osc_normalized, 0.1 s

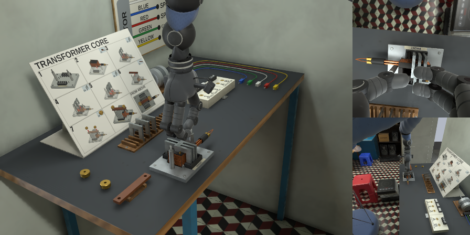R 499 -501 916, -3 -2 -100, 83 56 -3, 6, tips 0 -15 159, 15 13 160, -15 13 160. Camera 833 262 1390, -34 -82 -46, -92 40 -5

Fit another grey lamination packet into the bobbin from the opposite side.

[0.067, -0.129, 0.001, 0.012, -0.016, -0.012, 0.92, 0.000, 0.000, 0.000, 0.000, 0.000, 0.000, 0.000, 0.000, 0.000]
